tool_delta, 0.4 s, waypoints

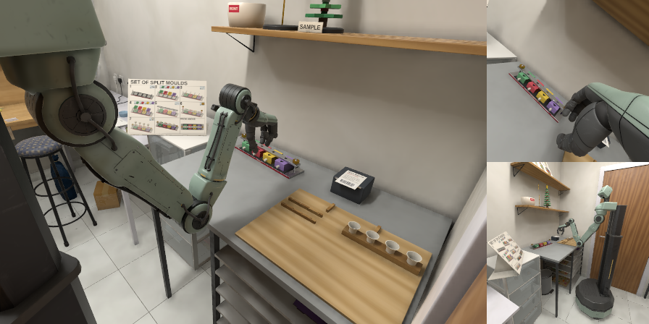R 73 393 850, 12 98 16, 62 -20 76, 37, tips 19 28 148, 31 84 150, 9 84 150, -13 48 80. Base. Camera 594, 2 48 88, 100 -3 0

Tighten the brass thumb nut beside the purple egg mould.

R500500500500499501501t500500500i500500500r500500500 B500500423
